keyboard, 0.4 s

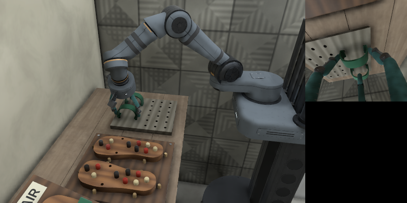R -106 603 897, 7 91 40, -93 20 -30, 99. Camera 648, 0 54 84, 100 0 0

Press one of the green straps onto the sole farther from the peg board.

> a6 r39 s29 k2 q8 l1 x9
